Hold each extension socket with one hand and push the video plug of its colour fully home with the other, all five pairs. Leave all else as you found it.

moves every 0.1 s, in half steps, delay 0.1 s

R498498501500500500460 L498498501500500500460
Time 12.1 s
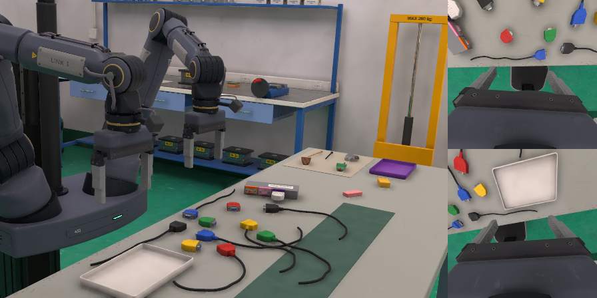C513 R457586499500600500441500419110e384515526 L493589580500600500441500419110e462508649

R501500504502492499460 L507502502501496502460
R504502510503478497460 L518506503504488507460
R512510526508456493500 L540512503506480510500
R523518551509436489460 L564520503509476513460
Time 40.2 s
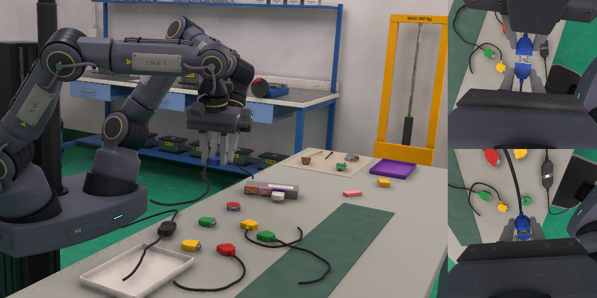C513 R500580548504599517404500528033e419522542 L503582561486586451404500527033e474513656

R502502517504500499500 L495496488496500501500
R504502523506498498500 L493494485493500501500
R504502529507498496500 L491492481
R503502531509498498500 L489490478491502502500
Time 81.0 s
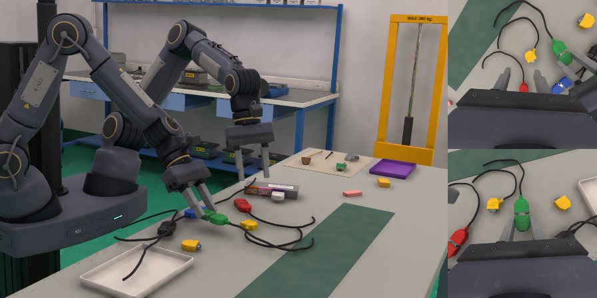C513 R497613546552572455435500424033e412512571 L524593560516596476402511481050e476516641

R496524501 L497500500511484501500
L498500501504494499500
L497498500
L497498500500500500500
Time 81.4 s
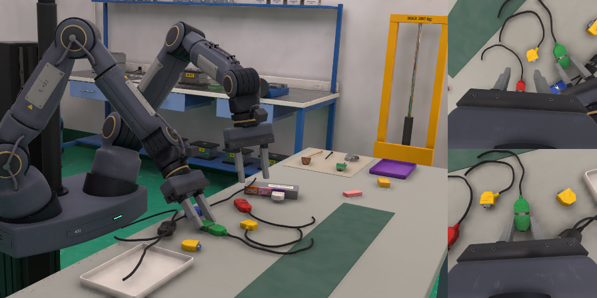C513 R497618546552573456435500424033e416515575 L524594560517597485405513472050e475517634

hold
hold
R498500501498500501517
hold
hold
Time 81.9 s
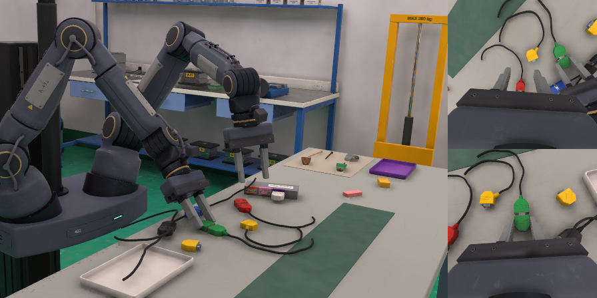C513 R497618546552573455435499424033e416515575 L524593560517597485405512472050e475517634

R497498500
hold
hold
R499488498 L497500500503496503500
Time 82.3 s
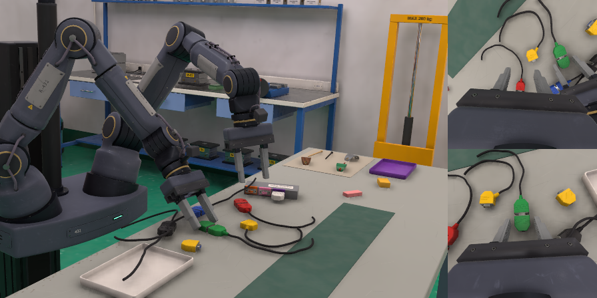C513 R497618546552573455435499424050e416515575 L524594560517597485405512472050e475517634

R497468497 L496502498505492509500
R494444484501496502500 L495506494510484515500
R487426464504486505500 L492514491517476522500
R481434445508476509500 L488522486522470526500
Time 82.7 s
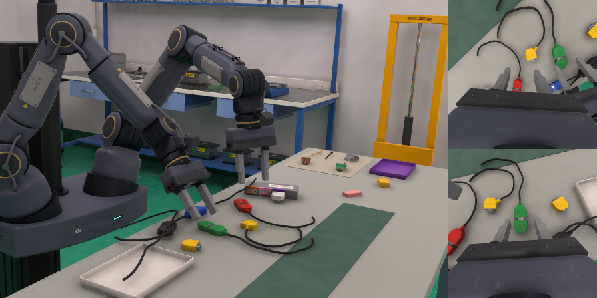C513 R496610544552574457437499422050e412512570 L524595559510599492407506464050e477519630

R478460435509470511500 L487528482524468524500
R478482432508466512500 L487532482525468523500
R478500432506466513500 L488536484525468523500
R482514439506468513500 L491538487526472520500
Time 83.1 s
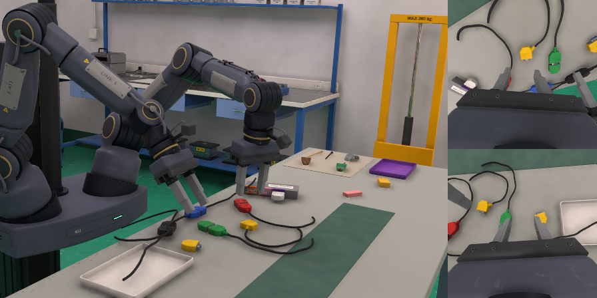C513 R492602530554580473456500410050e398509548 L521601555491599510418498443050e482530615

R480526443505466515500 L492542491524474519500
R485532455503470513500 L492538494519480513500
R491534474502480509500 L495528497511488506500
R494524490501488504500 L497518500505494503500
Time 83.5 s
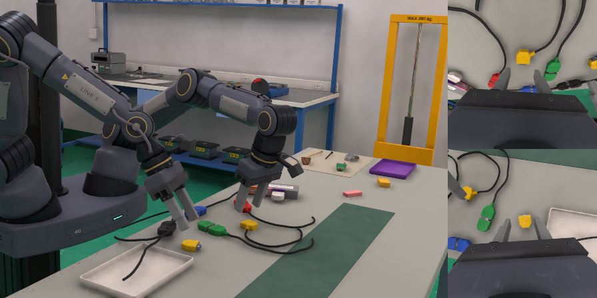C513 R489608519550586488476500403050e394514531 L520609553477595523429499430050e486545603

R496512498
hold
hold
hold
hold
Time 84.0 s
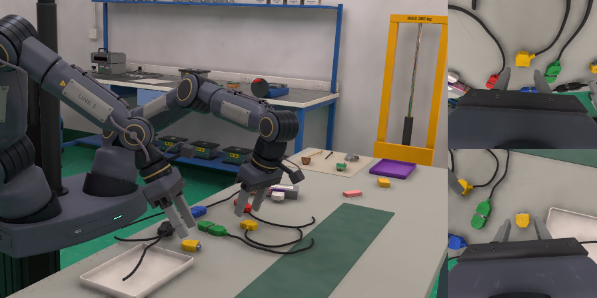C513 R488611518549586490480500402050e394516528 L520611553475594524430500429050e487548601

hold
L501498504
hold
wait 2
R498508501 L497508503
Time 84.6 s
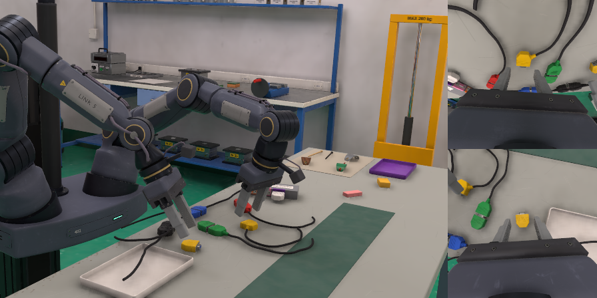C513 R488611518549586490480500402050e394516528 L520611553476594524430500429050e487548601

R498518501500502500500 L497520503502502499500
R498528501 L498528501
R500530503 L498530501
R500526503 L498526501
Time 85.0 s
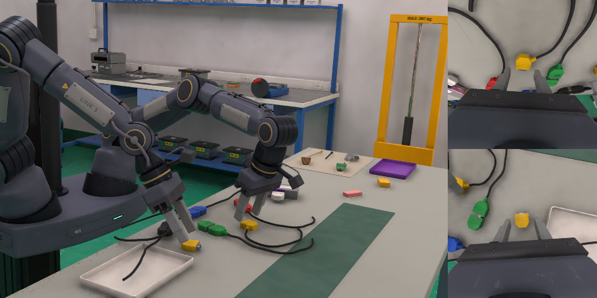C513 R488614518549586490479500402050e396517528 L520615553476594525429500429050e487549601

R498516501 L498518501
R498508501 L497508503
hold
hold
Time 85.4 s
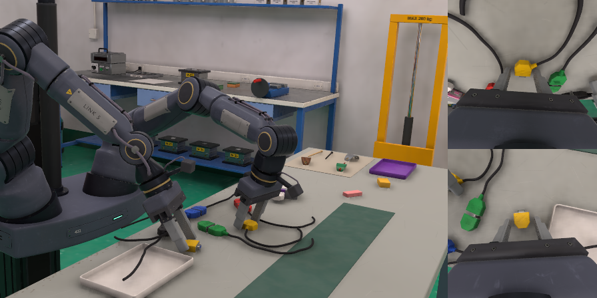C513 R488619518549586490479500402050e399518528 L520619553476594525429501429050e487550601

hold
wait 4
R500498500
L498500501
R498498501
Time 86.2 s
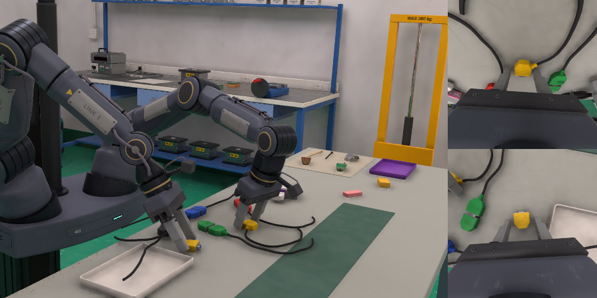C513 R488619518549586489479500402050e399518528 L520619553476594525429501429050e487550601

hold
R498498501500500500460 L500498503500500500460
R498498501500500500460 L500498503500500500460
R498498501498500501460 L498498501500500500460
R498498501498500501460
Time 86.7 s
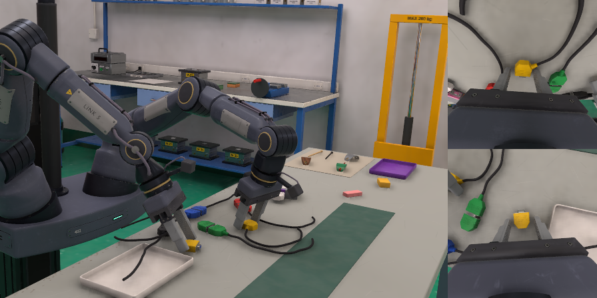C513 R488618518549587490479500402048e399518528 L520619553476594525429501429050e488550601

R500498503500500500466 L498498501500500500463
hold
R500488503 L498486501
R498470501 L497464503
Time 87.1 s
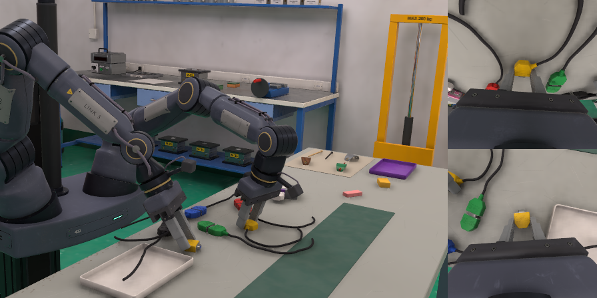C513 R488618518549587489479500402033e399518528 L520619553476594525429501429033e488550600

R497442505 L490432498498496501500
R498412513499498498500 L482396494498488501500
R499394520499494496500 L465380488499470498500
R498390528498490489500 L446388481499446496500
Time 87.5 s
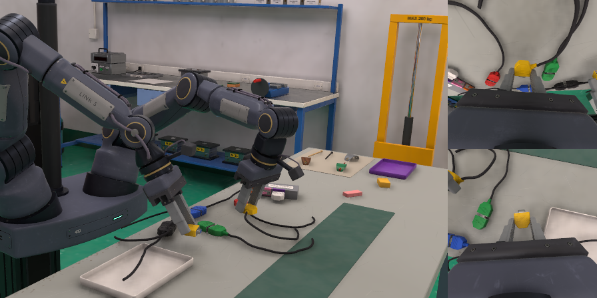C513 R488607519549586489479500402033e392515530 L518605552475594523432500427033e486546601

R499392535497484481500 L432412477501430504500
R500390545497478476500 L422436475504422517500
R503396556498472470500 L425464475508424533500
R508404564500468466500 L436484479506436550500
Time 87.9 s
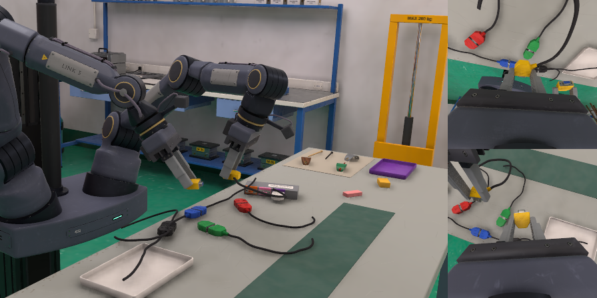C513 R488583526560579494491500400033e379510533 L505586547464593510473500404033e481536605

R514414568501466462500 L446494483501446562500
R521436564504466462500 L457498487496456562500
R525456547507472468500 L468498491493466553500
R524478527504480478500 L478500496492478539500
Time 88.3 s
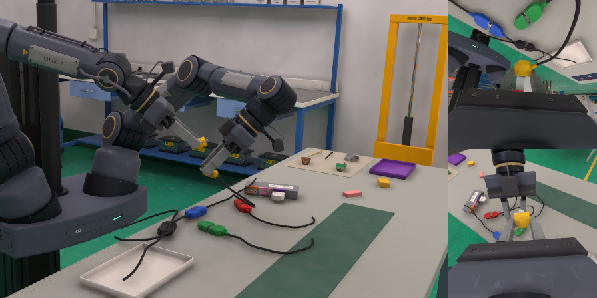C513 R491566540578561511514500401033e369510534 L493584543430571491514500401033e487538611

R516492512502488487500 L487500498494488521500
hold
hold
hold
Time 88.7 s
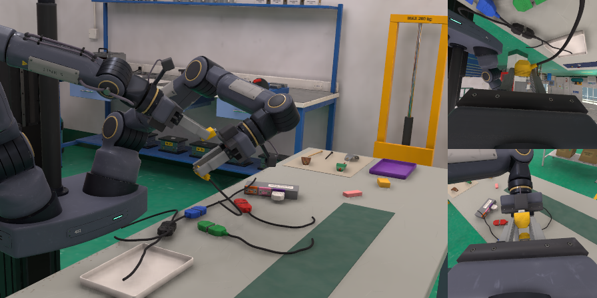C513 R495563543583552521524500403033e370513528 L490584542420556480524501403033e491539616

L498500501498500501500
R498498501
L498500501500500500500
hold
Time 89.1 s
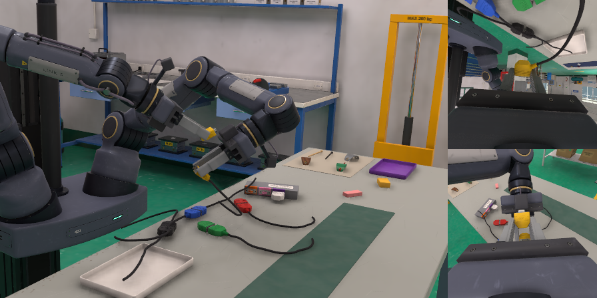C513 R495563543583552521524500403033e370513528 L490584542419555480524500403033e491539616

R498500501503500500500 L500498503499500498500
R497500503512502505500 L500498503486498496500
R493502504528502510500 L501496502469494492500
R487508506548504519500 L507490502447490488500
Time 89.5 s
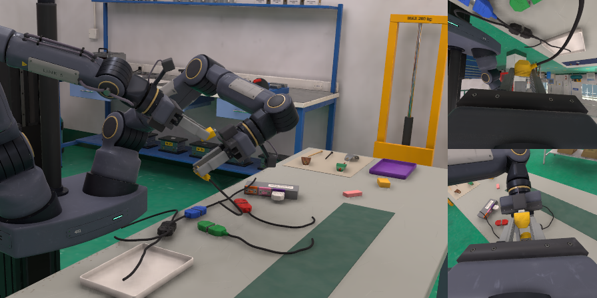C513 R494563543582553524523507403033e370513528 L490584542421556475525493404033e491538617

R480514507566506527500 L513482499429486482500
R477518507574506531500e508534451 L518478500419484480500
R476518505577506531500 L518476500418484481500
R477518504577506531500 L518476500420484482500
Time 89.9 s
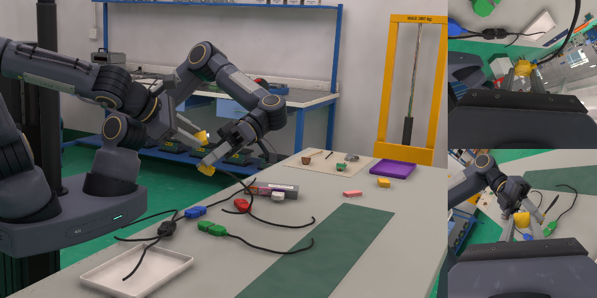C513 R490567544573551546513556418033e371518521 L493580542431542441530443424033e491530635

R480516504574506531500 L517474501422484480500
R484516503573504529500 L515474503422484480500
R490512501565504526500 L513476502423486482500
R496508498550504521500 L510480502423486482500
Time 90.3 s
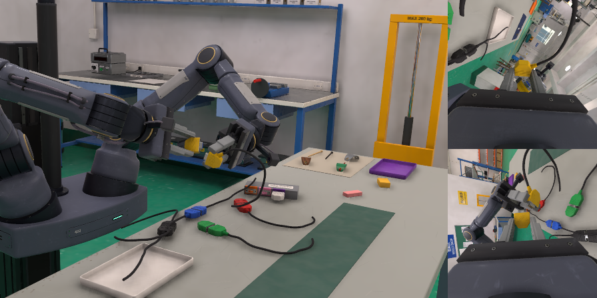C513 R487570545565535567493591460033e373526511 L497575541444509418526408472033e496533650

R500502500530502513500 L504482505430486484500
R501498502515500505500 L498488504448490486500
R500498503504500502500 L495494504468494491500
L496496501483498496500
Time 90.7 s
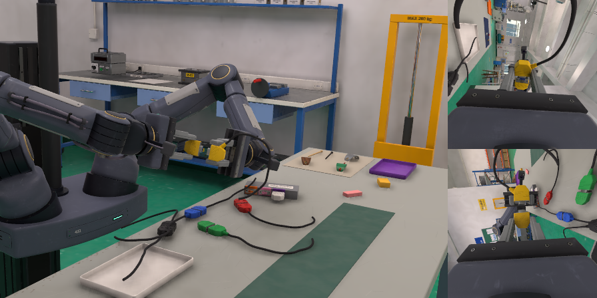C513 R487571544563526573485597479033e375531506 L498572542450478416516403516033e505546656

hold
L498498501500500500500
hold
L497498503
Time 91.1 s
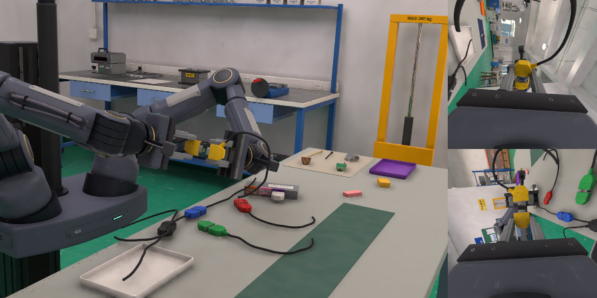C513 R487571545563526573484596479033e375531506 L498572542451474417515403521033e506549656

L491496502
L487494503
L485496505
R500498500 L487496503
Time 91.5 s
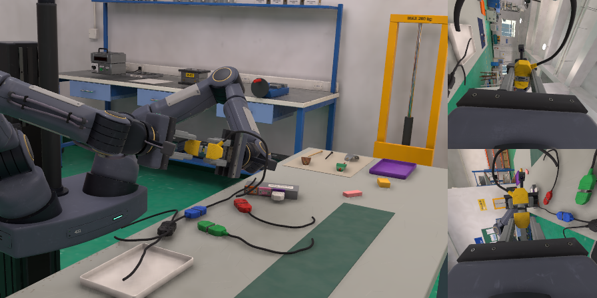C513 R487571544563526573484596479033e375531506 L496572542451475417515403520033e506548657

R503500500500502500500 L487496503500502500500
R506500500500504500500 L485498505500504500500
R509500498499506498500 L480496504499506498500
R515500495 L474494504
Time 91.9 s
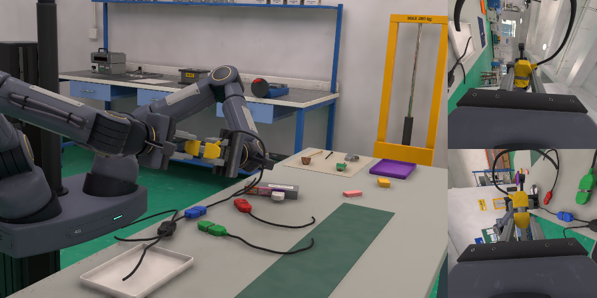C513 R487571545564526572484596479033e375531506 L495572543451475417515403520033e505548657

R518500493499508498500 L468494506499508498500
R520500493 L466494506499510498500
L466492503
hold
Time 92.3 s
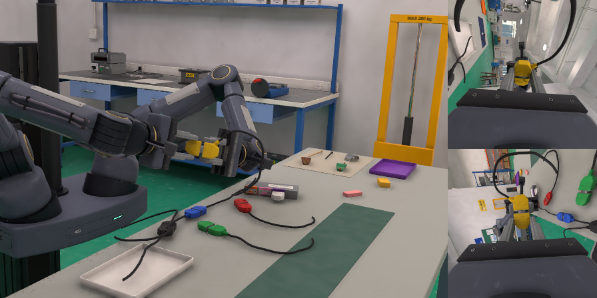C513 R488571545564527572484596479033e376531506 L494572544451475416515403520033e505547658

R509498495499506498500 L476494500
R500498497499504498500 L485494497497506500500
R496498498500500500500 L492496497497502500500
R491498502 L500498497500498500500
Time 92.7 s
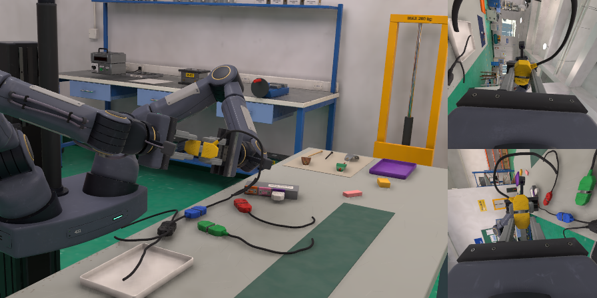C513 R487571544564527572484596478033e375531506 L494571543451475417515403520033e505547658

R493500504500498500500
L504498499
hold
hold
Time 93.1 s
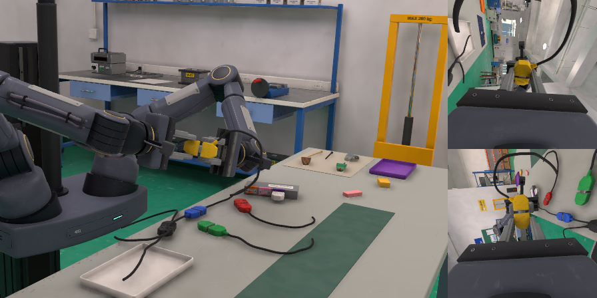C513 R487571544564526572484596479033e375531506 L493571543450475417515403520033e505547658

L498498501500500500500
hold
hold
hold
L498498501500500500500
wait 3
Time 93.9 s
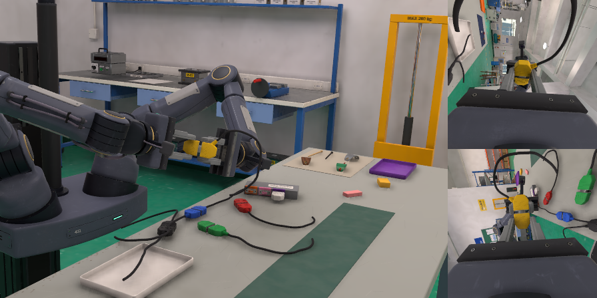C513 R487571544564526572484596479033e375531506 L493571543450475417515403520033e505547658

L500498500500500500517
hold
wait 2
R498498501
hold
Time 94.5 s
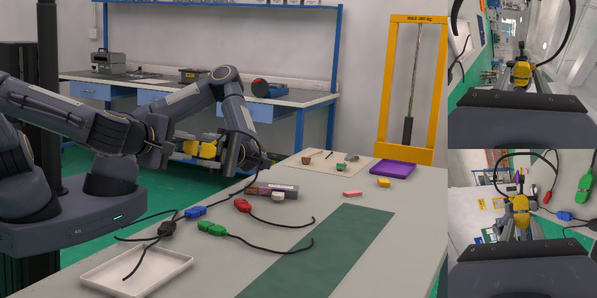C513 R486571545563527573484596478033e375531506 L493571543450475417515403520050e505547658

R498498501502500499500
L504500505
L512502511500496500500
R494500500493500501500 L518504521
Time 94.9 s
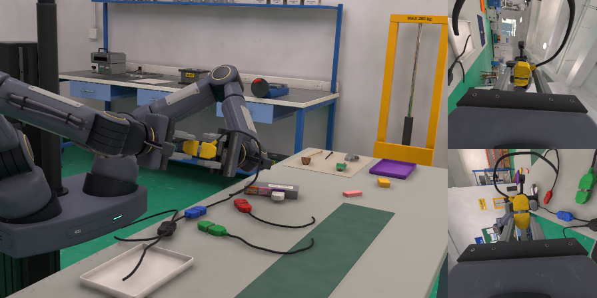C513 R486571545563526573485597479033e375531506 L494572543450475417515403520050e505547658

R489504496481500503500 L522506534
R487516488463502509500 L521504540
R491528474441504511500 L524504543
R496538461428506515500 L521498543
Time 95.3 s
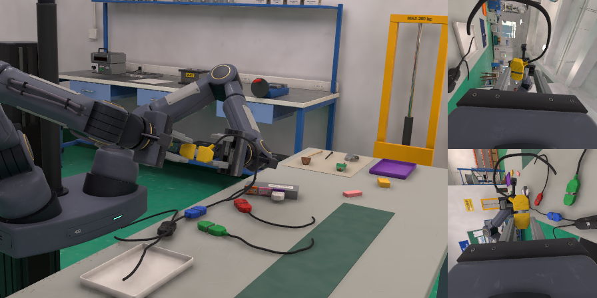C513 R485574543562542566480590461033e374526510 L499573550452475416515403520050e505547662

R499546453424506516500 L523490541498500501500
R501552449424506516500 L519480534
R502558448427506516500 L512472526
R504566446428506515500 L506470516
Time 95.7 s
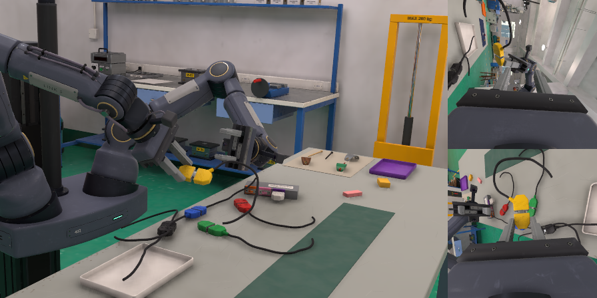C513 R485584532557576530470553421033e376516522 L503570558452474416516403521050e503545667

R505574448431506515500 L502476506
R506584449439506516500 L498484501
R508590454454504511500 L497494500
R504592465471502506500
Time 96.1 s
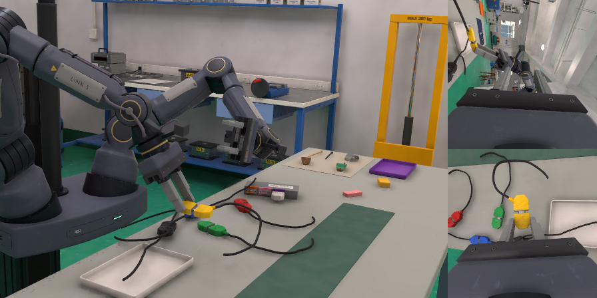C513 R487601521548587489463509408033e387513531 L504566560452474416516403521050e501542669

R502584477
R498562489
R496542495
R497522500
